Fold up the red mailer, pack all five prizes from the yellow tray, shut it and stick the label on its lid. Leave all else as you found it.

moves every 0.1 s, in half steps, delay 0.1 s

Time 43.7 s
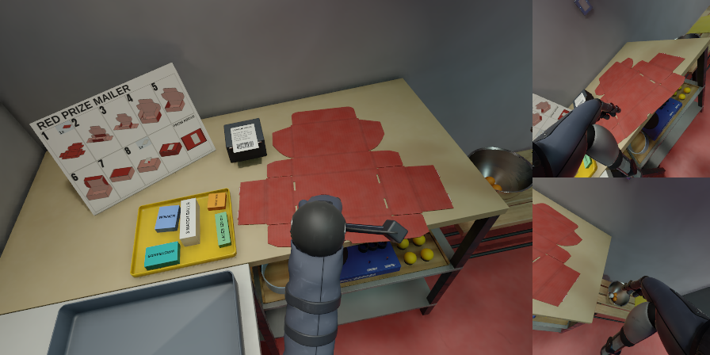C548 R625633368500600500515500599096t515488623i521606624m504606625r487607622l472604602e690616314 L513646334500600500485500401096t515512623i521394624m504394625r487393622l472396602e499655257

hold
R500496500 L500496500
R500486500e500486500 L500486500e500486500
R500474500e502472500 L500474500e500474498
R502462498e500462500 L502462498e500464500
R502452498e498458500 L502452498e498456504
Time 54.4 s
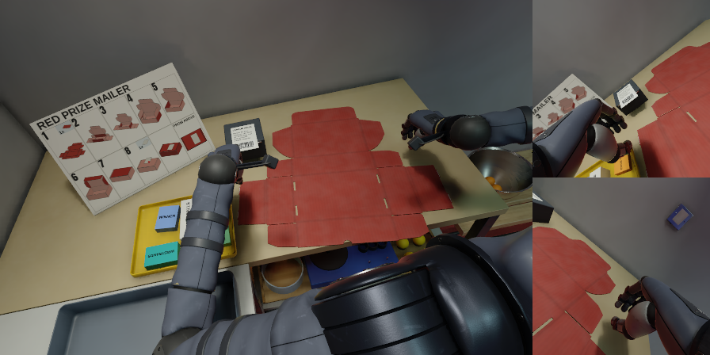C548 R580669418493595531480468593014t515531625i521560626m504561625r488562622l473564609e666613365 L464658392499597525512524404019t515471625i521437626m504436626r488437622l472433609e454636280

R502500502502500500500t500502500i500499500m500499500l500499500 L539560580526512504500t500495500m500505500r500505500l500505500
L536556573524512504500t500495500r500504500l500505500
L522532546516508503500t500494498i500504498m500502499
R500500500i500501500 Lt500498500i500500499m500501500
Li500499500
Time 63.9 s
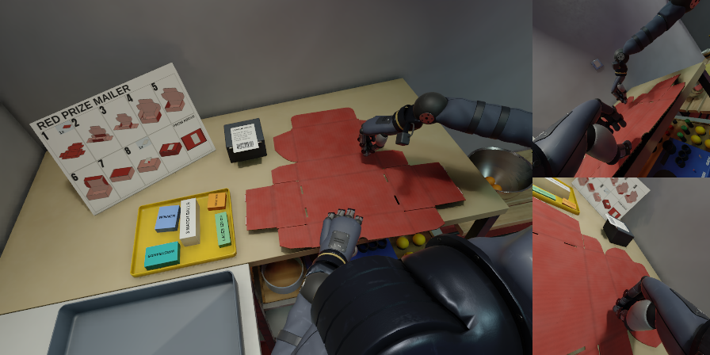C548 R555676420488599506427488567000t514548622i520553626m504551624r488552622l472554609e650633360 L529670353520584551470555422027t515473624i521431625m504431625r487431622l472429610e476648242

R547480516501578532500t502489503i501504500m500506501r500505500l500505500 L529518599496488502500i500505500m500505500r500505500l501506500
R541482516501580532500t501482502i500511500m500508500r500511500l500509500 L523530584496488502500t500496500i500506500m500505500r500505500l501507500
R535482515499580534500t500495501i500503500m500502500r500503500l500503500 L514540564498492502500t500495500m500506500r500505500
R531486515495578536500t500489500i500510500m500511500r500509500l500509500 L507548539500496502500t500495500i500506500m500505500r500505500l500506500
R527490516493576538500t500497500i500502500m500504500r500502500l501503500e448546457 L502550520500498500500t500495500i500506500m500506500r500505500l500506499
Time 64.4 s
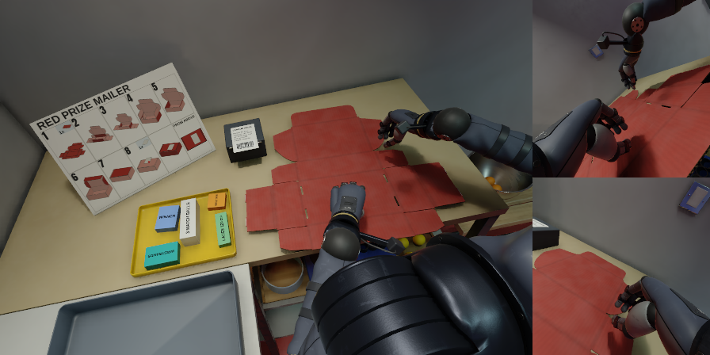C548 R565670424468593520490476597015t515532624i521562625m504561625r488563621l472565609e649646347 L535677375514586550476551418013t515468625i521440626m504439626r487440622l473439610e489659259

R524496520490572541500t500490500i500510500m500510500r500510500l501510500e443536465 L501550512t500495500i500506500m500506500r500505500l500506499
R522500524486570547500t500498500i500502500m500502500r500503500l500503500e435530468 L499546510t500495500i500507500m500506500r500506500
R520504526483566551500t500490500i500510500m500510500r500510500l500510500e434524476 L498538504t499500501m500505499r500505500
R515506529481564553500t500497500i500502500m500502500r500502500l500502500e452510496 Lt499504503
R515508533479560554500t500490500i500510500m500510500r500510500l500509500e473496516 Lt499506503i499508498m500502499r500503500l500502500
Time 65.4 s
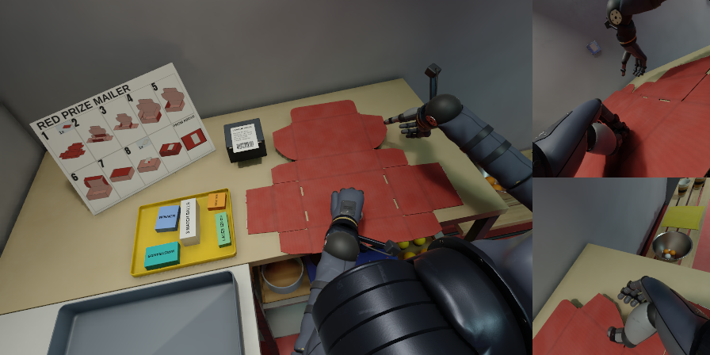C548 R576668440436554555575559530054t515513625i521581626m504581625r487582622l472585610e630652344 L536686378514585551477553419000t515452621i522447626m504447625r487453622l472451609e492660261

R515510529470540568500t500490500i500510500m500510500r500510500l500508498e497496510
R520512528472536562500t500484500i500515500m500516500r500515500l500512495e488500501
R511510517483522539500t500483499i499514500m500516499r500516500l500513495e488502499
Rm500510500
R500502502498500500500i500503499
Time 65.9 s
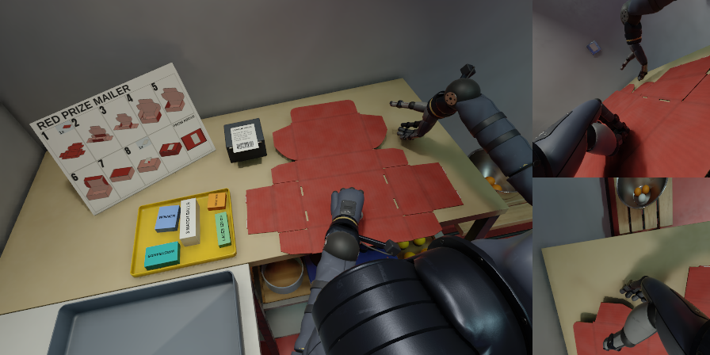C548 R579669446432534565541591496088t515495625i521599626m504598626r487599622l472598605e628652345 L536686378514585551477553419000t515453621i522447626m504448625r487453622l472451609e492660261

hold
Ri500502500
hold
hold
R497504506
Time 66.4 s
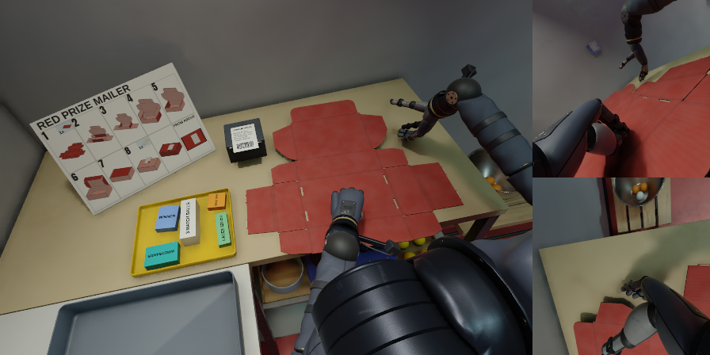C548 R579669446432534565541591495096t515491624i521603625m504602626r487602622l472602604e628652345 L536686378514585551477553419000t515453621i522447626m504448625r487453622l472451609e492660261

R497506508
hold
hold
hold
R483516509
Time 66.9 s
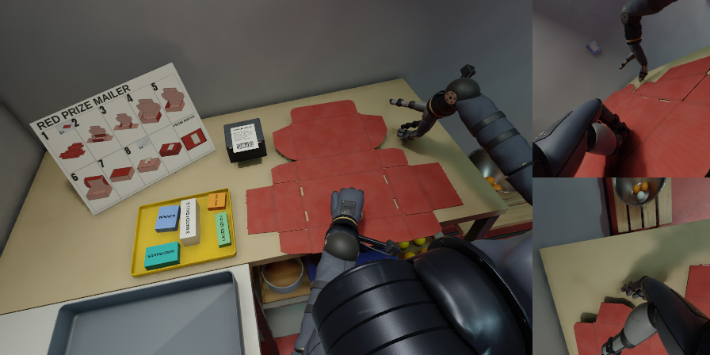C548 R579669447432534565541591495096t515491624i521602625m504602626r487602622l472602604e628652345 L536686378514585551477553419000t515453621i522447626m504448625r487453622l472451609e492660261

R467528515
R456520518
R450508518t500501501i500499500
R448506516502500502500
R449508514508494505500t501506501i500497500m500497500r500497500l500498501
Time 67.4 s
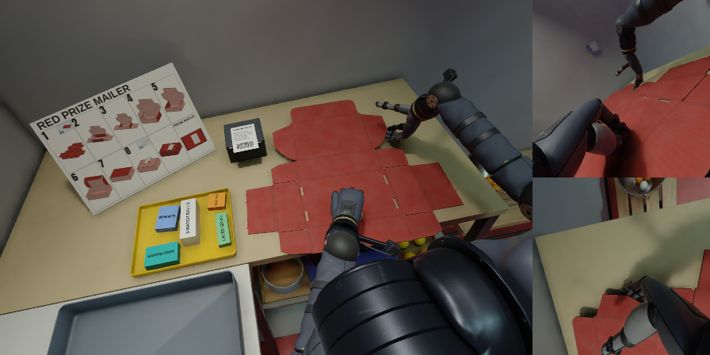C548 R568673450431533565540592496096t514491624i521602625m504602626r488601622l472601604e619649348 L536686378514585551477553419000t515453621i522447626m504448625r487453622l472451609e492660261

R453518504523480512500t501505500i500499500m500496499r500496500l500497501
R456524494536468519500t500508500m500496499r500497499l500501500e535520473
R465506483537466515500t500507500i500501500m500496500r500497499e564512484
R470484477536466507500t500499500i500497501m499500500r499498499l499497502e565504492
R472460473534466499500t500499500i500494501m500499500e553502495
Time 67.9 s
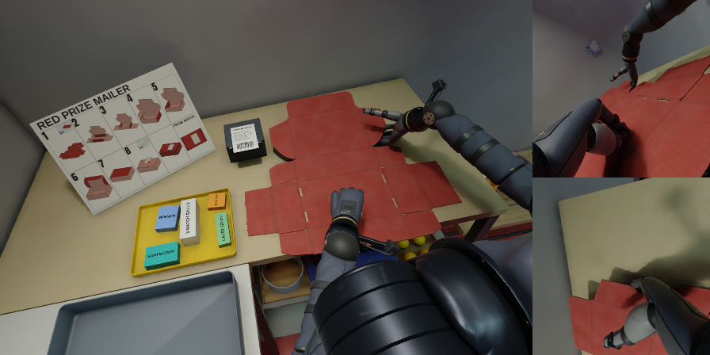C548 R557671447414508550527591532082t515501625i521601625m504594625r488594621l473599605e629651345 L536686379514584552477553419000t514452620i522447626m504448625r487453622l472451609e492660261

R477438466535466493500t500501501i500492501m500497500r499497500l499502499e547498496
R484432456535466485500t500505500i500494500r500497500l499500500e548494498
R488432451538466477500t500504500i500497500e552490501
R493440445538466473500l500499501e556486503
R497450440537466471500t500502500i500498500m500498500r500501500l501499500 Lr500501499
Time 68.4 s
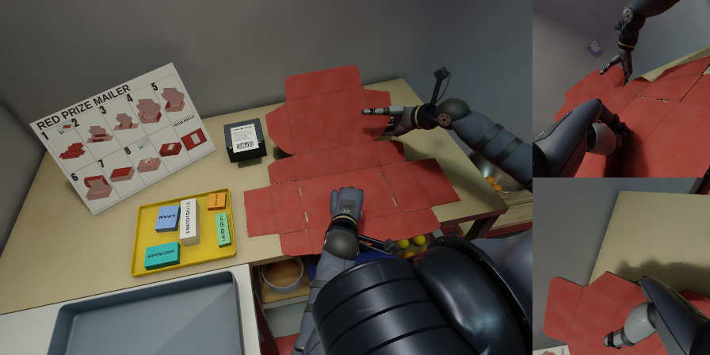C548 R553654433403512523524569568074t515503626i521593626m504592625r488590621l471597606e643650344 L535685379514584552477554419000t514452620i522447626m503448625r487453622l472451609e492660261

R499458438537464469500
R502464436537464467500r500500501l501502499
R506474434539464469500t500503500i500498500m500498500r500498500l501495502
R508484432541464471500t500504500i500498500r500498500l501491504
R508492430543464472500t500505500i500497500m500497500r500499500l500503499
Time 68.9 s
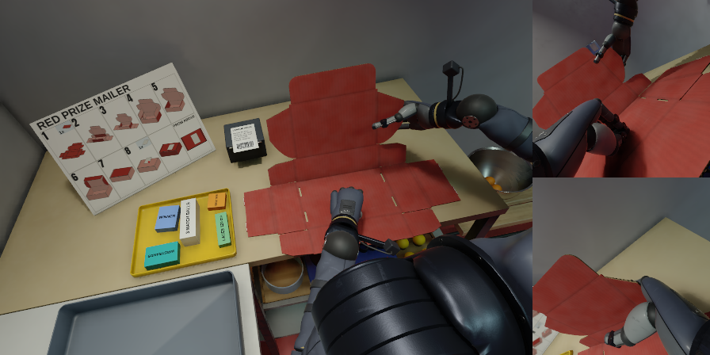C548 R555647414407536500512532594070t515506626i521590626m504592626r487594621l472594607e659643344 L535686379514584552477554419000t514452620i522447626m503448625r487454621l472451609e492660261

R506496430543464472500t500505500i500497500m500495499r500498500l500494502e556466497
R507506424542464474500t500505500i500495500m500493499r500498500l501500500e557466493
R509516420544464476500t500506499i500495500m500493499r500498500l500498501
R515524421546466478500t500492498i500503499m500502500r500499500
R517528423544466482500t500491499
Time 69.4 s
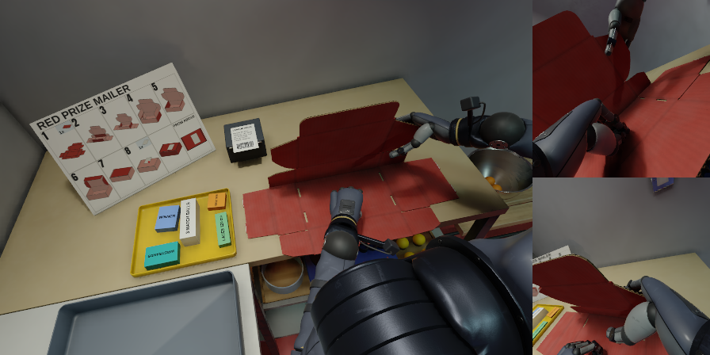C548 R558650392420559492482489598060t515512625i521586626m504589625r487591621l472592608e674636339 L535686379514584552477554419000t513452620i522447626m503447625r487454621l472451609e492660261

R514534435537472489500i500504500
R511540447531480495500t500498500i500500501m499499501r500498500l500499500
R508544455524482498500i500499500
R506544456524484498500t500499500i500501500m500500501r500499500l500498501
R506546458524484498500t500505500i500499500m500499500r500499500l500497501
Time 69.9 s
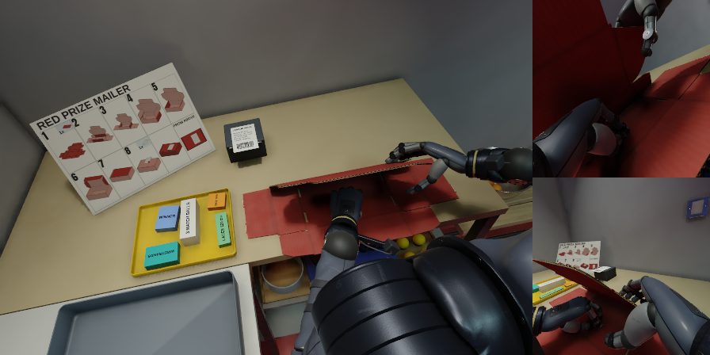C548 R562660377425566495461462584071t515504625i521590626m503591626r487591621l472591608e681635329 L535686379514584552477554419000t513452620i522447626m503447625r487454621l472451609e492660261

R505538466518486498500t500499500i500501500l501500500
R500500504498500498500t500499500i500499500m500498499l500502499
R492460543476514498500t500497500i500501500r501498501
R488444565466520499500t500498500
R488446571466522499500l501500500e476482564
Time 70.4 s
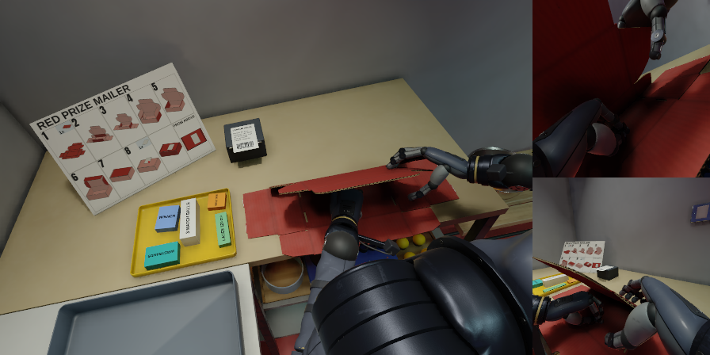C548 R561657381426567493464469588072t515504625i521591626m504590625r488591622l472592608e680634333 L535686379514584552477554419000t513452620i522447626m503447625r487454621l472451609e493660261

R485456575468524499500l501499501
R485468581472526502500m501499500
R484480585476524502500l500501500
R488490585482522502500
R493506584490516503500m500501501
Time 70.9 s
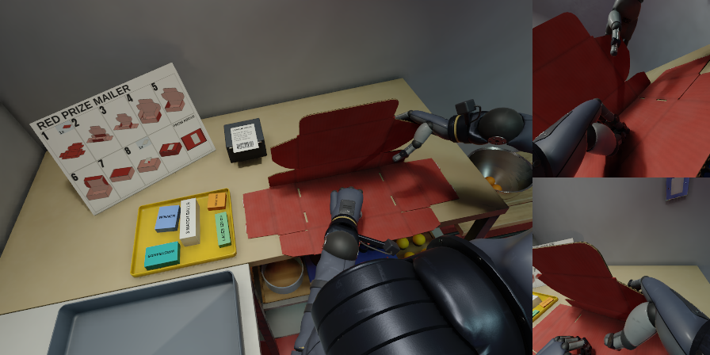C548 R557649403423564494485492599072t515503625i521591626m505590625r488591622l473592608e669634346 L535686379514584552477554419000t513452620i522447626m503447625r487454621l472451609e493660261

R495520584498512504500
R501526582504510502500m499501500
R509534579508508501500e478500516
R522546570516506497500e491500507
R541544558525502492500t500501500i500499500m500499500r500499500l500499501
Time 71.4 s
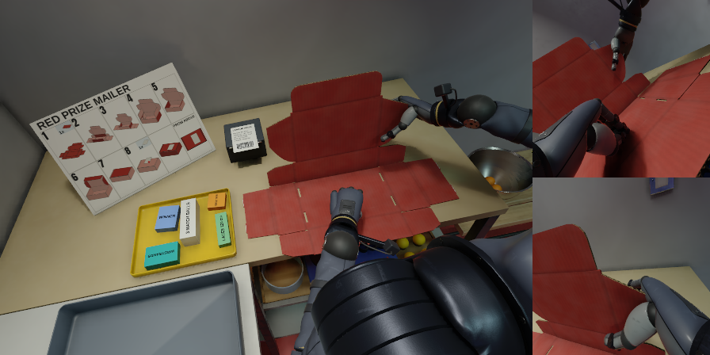C548 R559656425422563503493487599073t515503625i521591626m504591625r488591622l473593608e663635351 L535686379514584552477554419000t513452620i522447626m503447625r487454621l472451609e493660261

R572524520531494485500t500504500
R590500486534490481500t500501500
R560492481521494486500t500505500i500498500m500498500
R519498494t500499500i500499500m500499500
hold
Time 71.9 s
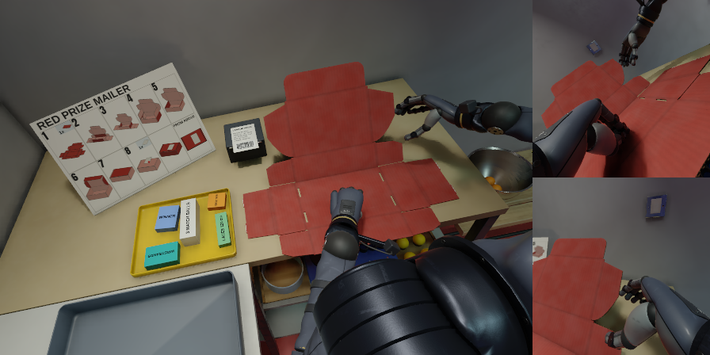C548 R575659425430570514486468594068t515507625i521589626m504589625r488590622l473590609e675630346 L535686379514584552477554419000t513452620i522447626m503447625r487454621l472451609e492660261

hold
R545494488515494489500t500499500i500501500r500499500l500501500
R585488473528490480500t500504500i500499500m500499500
R564492480521492486500t500510500i500496500m500497500
Rt500515499i500493500m500496499
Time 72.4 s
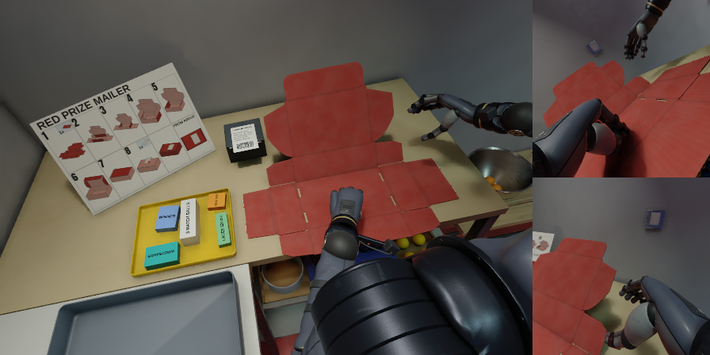C548 R587657421436574521478457587065t515508625i521588626m504588625r488589622l473591609e684624340 L535686379513584552477554419000t513452620i522448626m503447625r487454621l472451609e492660261

R498502504t500497500i500500499m500501500
Ri500502500m500502500
hold
hold
R479488488509482487500t500503500i500497500m500496500r500496500l500496501 L498496496
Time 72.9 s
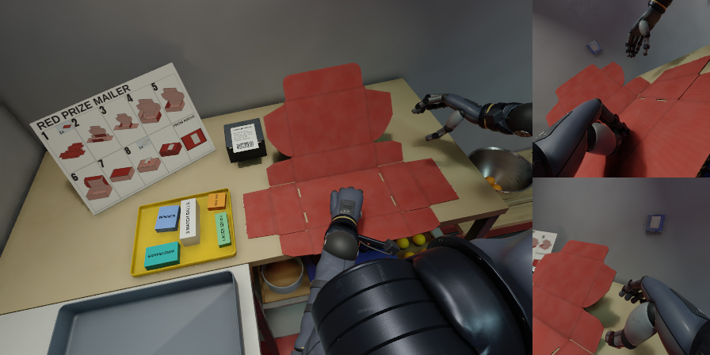C548 R587657422436574520477457587067t515506625i521588626m504588625r488589622l473591609e684623340 L535686379514584552477554419000t513452620i522448626m503447625r487454621l472451609e492660261

R458476474521464472500t500506500m500498500r500494500l500494501 L497468490t502503502i499506498m501503500
R455470468525458466500t500502500i500498500m500497500r500498500l500497500 L483454468496506502500t502504502i499502499m500499500r500496501l499497501
R455474464525458466500t500503500i500495500m500495500r500495500l500496500 L467456441494512501500t501504502i500495501m500496500r500492501l499494501
R451480460523458466500t500503500r500495500l500497500 L459468422492516501500t501514502i501486500m500490500r499481502l499485501
R443494459519460464500i500496500m500495500l500496500 L455478418492518503500t501506501i500491501m500496500r500492500l500492500
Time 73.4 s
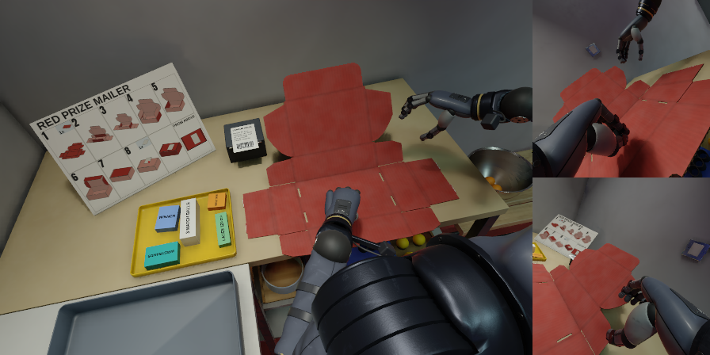C548 R575651413454587517435454561056t515511625i521582626m504582625r488582622l473584609e683605354 L529677367516588545470548418001t514461624i521446627m504445625r487445622l471444610e477653255

R429518458509466461500t500504500i500496500m500496500r500496500l500497500 L457482418494518503500t501511500i499490499m500490500r500490499l501488499
R415540458500474460500t500500499i500499500m500499500r499500500l499500500e419488571 L461490420492518501500t500501500i499498499m500497500r501499499l501497499
R411558462493484463500t500505500i500497500m500499500 L469516439494514501500t500509500i500491499m500490500r500491500l500491500
R412568468487494469500t500497500i500503500m500504500r500504500l500504500 L477542464496510502500t500515500i500484499m500486500r500486500l500487500
R416574469485500471500 L489558487t500523500i500478500m500483500r500480500l498478501
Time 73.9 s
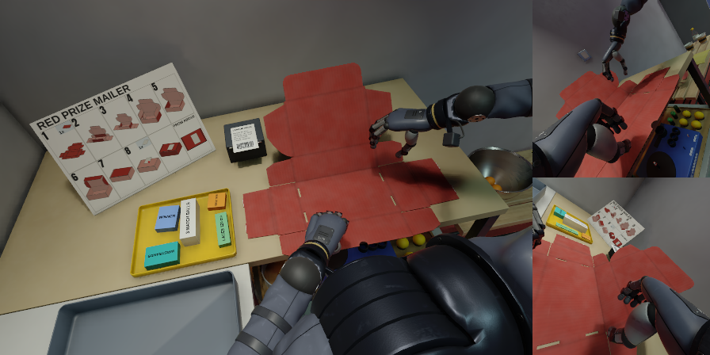C548 R554664402484598508412482544050t515515625i521579626m504580625r487581622l472583610e661605372 L520679349520590538458543420028t515474624i521432625m504432625r487431622l472429609e457633245

R422572473486500473500i500504500r500503500 L496560504i500483500m500484500l500483500
R442568479490500481500l500501500 L499538506m500489500r500490500l501491499
R465562487495500490500t500499500m500501500e441524507 L500512502r500495500l502498499
R485552493499500494500i500501500
R496544498
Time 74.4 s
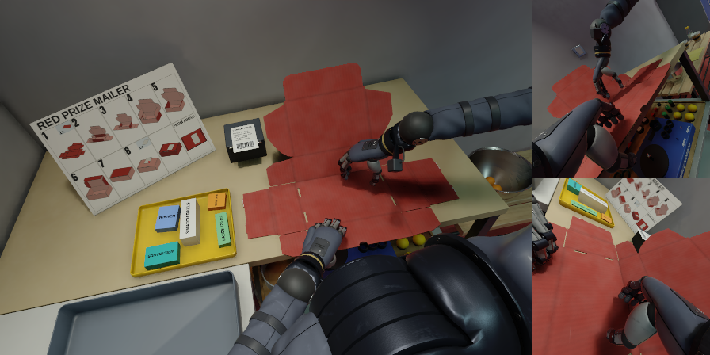C548 R541682397500600500411500545057t515511625i521583626m504583625r487584622l472586609e640612376 L519687349520590538457543420062t515492624i521415625m504415625r487414622l472412609e458635246

R500540500
R500538500
R504536498
Ri500503500
Ri501504500
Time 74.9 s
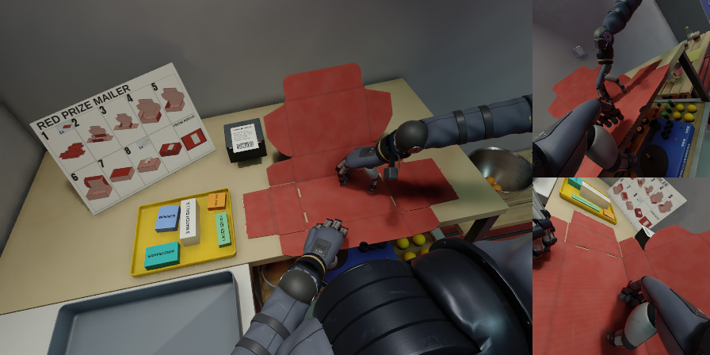C548 R540685397500600501411499545058t514509624i520581625m504583625r487584622l472586609e638614376 L520687349520590538457543420063t515492624i521415625m504415625r487414622l472412609e459635246

hold
Ri501505501
Rt501503501i501506501
Rm500502501 L497502506
Rt501504500i501507500 L495502508
Ri501507500
Ri501507500 L497502506
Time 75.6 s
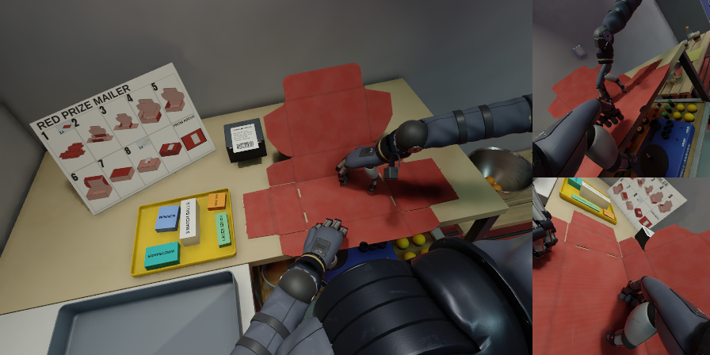C548 R540685397500600500411500545058t515509624i521581625m504583625r487584622l472586609e638614376 L519687349520590538457543420063t515492624i521415625m504415625r487414622l472412609e458635247

Ri501508500
Rt501504501
Ri501508500m500501501 L497502514
L495502532
L494496540
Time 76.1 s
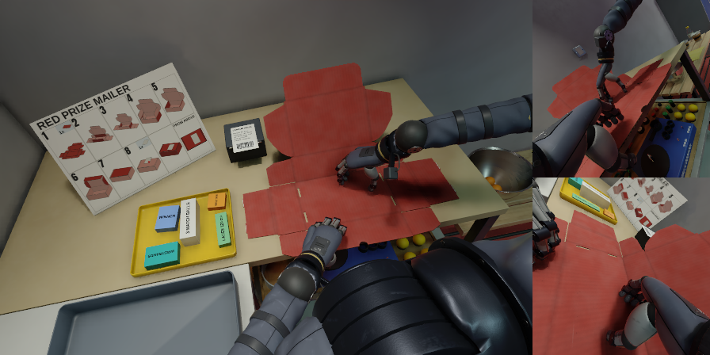C548 R540685397500600501411500545062t515509624i522589625m504583625r487584622l472586609e638614376 L519687352520590538457543420063t515492624i521415625m504415625r487414622l472412609e458636249

Rt501507500i499496500m500499500 L495480534502500498500
Rt501512499i499493500m500498500 L496464522507500495500
Rt501517499i499490500m500497500 L494450520511500493500t499497500
L494444524515500493500t498494500
Rt502515499 L493444532515500493500t498492500
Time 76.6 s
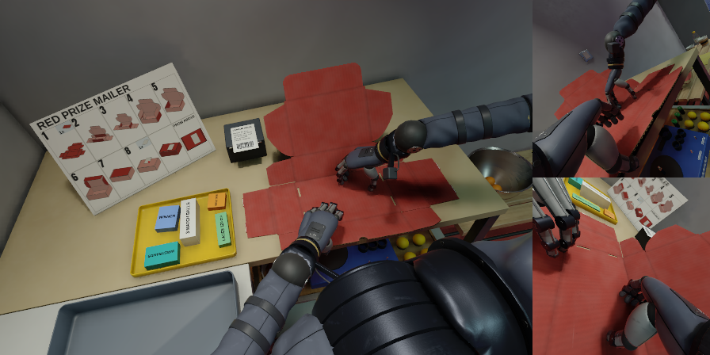C548 R540685397500600500411500545060t514509624i521587625m504581625r487584622l472586609e638614376 L518677358523587544459550423068t517498624i521415625m504415625r487414622l472412609e455634252

Rt502512499i500493500m500499500 L492452541515502493500t497491500
Rt502509500i500494500m500501500 L489462551513500493500t497490500
Rt501507500i500495500 L489474557511500493500t497489500
Rt501506500i500496500 L489484561t497489500
Rt501504501 L488496565504500498500t497488500
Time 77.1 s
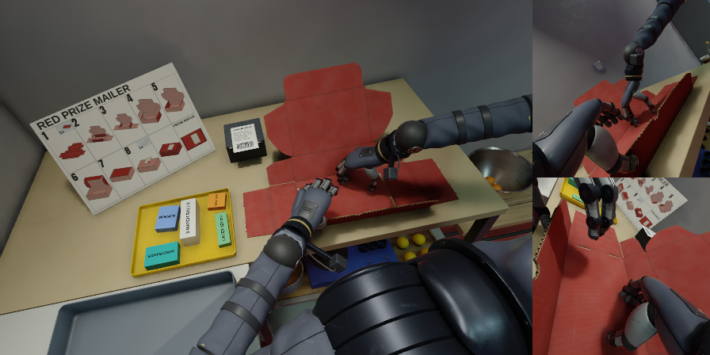C548 R540685397500600500411500545060t514509624i521587625m504581624r487584622l472586609e638614376 L516667370528580552462559429064t516494624i521415625m504415625r487414622l472412609e453633260

Ri500497501m500502501 L490508565
Rt501503501 L491518559t497491500
L494522550
Rt502506500i500496500m500501500 L495520536t496492500
Rt502508500i500495500
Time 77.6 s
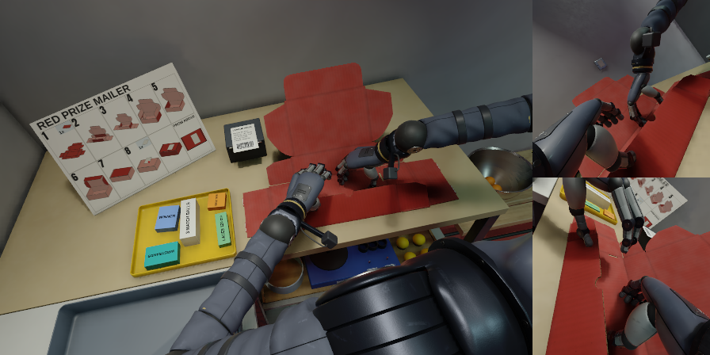C548 R540685397500600500411500545060t514509624i520586626m504582625r487584622l472586609e638614376 L514670382529580553463560429059t516489624i521415625m504415625r487414622l472412609e452634272

R508536499t502509500m500499500 Lt496495500
Rm500499500 Lt496496500
Rt502508500 Lt496497500
Rt502507500i501495500
Lt496498500
Rt501506500m500500501
Rt501505500i501496500 Lt495498500
Lt495499500
Rt501504500i500497500m500501500 L497510510
Lt495500500
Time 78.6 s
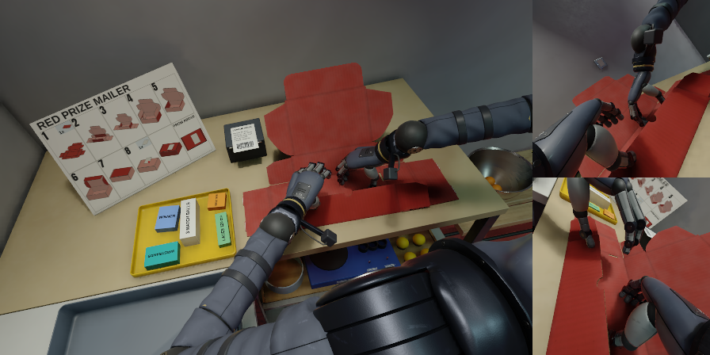C548 R540685397500600501411499545060t514510624i521586625m504582625r487584622l472586609e638614376 L514670382528580553463560429060t515490625i521415625m504415625r487414622l472412609e452634272

Rt501503501
hold
Rt502502501i500498501 Lt495500499
Lt495501499
Rt502503500
Rt502505500i501497500
Rt502506500i500496500m500499500 Lt495501500
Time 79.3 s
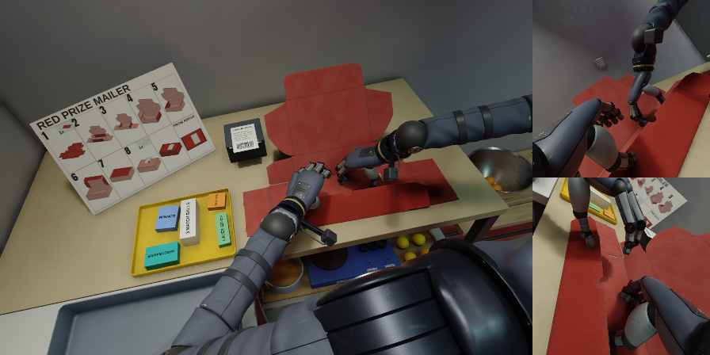C548 R540685396499600501411499545060t513510624i520586625m504583625r487584622l472586609e638614376 L514670382529580553463560429061t515491624i521415625m504415625r487414622l472412609e452634272

Lt494502500
hold
Rt502504501i500497500m500500501
hold
Rt502503500 Lt494502500
Rt502503500 L497504494
L499490468t494503499
L501482444
Rt501503501 L502486432t499502500
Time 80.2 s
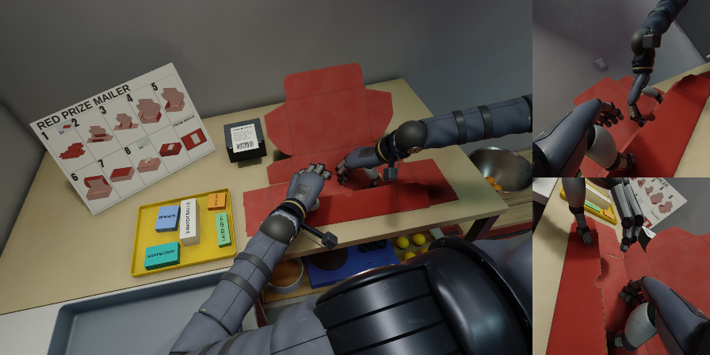C548 R540685397499600501411499545060t514509623i521585625m504581625r487584622l472586609e638614376 L514668377528580553463560429063t511492624i521415625m504415625r487414622l472412609e452633265

Ri500499501 L495484443494498503500t503500500i500501500r500504500l500504500
L478472472481494508500t505491500i500505500m500502500
Ri501499500 L466460503469490513500t504489500r500506500l500505500
Rt502504500i501498500 L458452526458488518500t502495500i500505500m500506500r500505500l500505500
Rt502506500i500497500 L461460529462488517500t501496500i500505500r500505500l500505500
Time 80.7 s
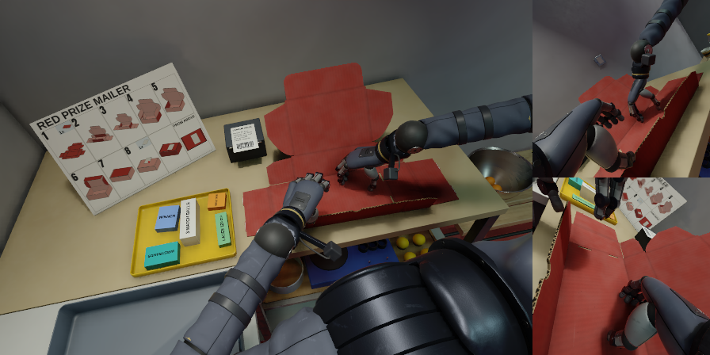C548 R540685397499600501411499545060t514509624i521586625m504582625r487584622l472586609e638614376 L509660367519590540463545418053t514486624i521419625m504416625r487419622l473417609e447626264

Rt502505500 L478482516479494510500t501497500i500505500m500505500r500504500l500504500
Ri500498500 Lm500505500r500503500
Rt501504501 L500502504500500500500t500495500i500503500m500502500
Ri500498500 Lt501484497i500509498m500504499
Lt500498500i500502500m500501500
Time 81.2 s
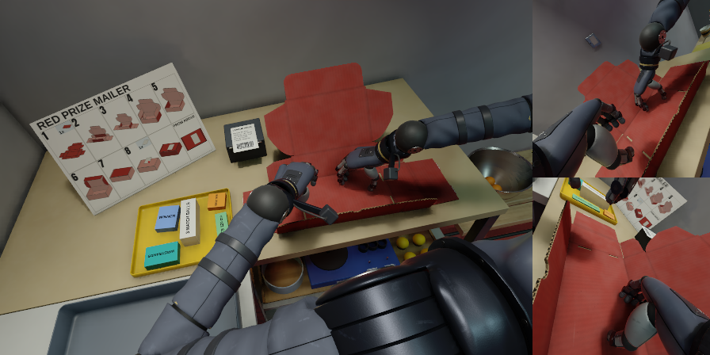C548 R540685397499600501411499545060t514509624i521586625m504582625r487584622l472586609e638614376 L505655369511595529464531412043t515482624i521425625m504423625r487424622l472422609e446624269

Rt501503500i500499500 Lt500504501i500498501
Li500495501m500500501
Rt501504500i500498500 L499506506
Lt500501500
Rt501503501
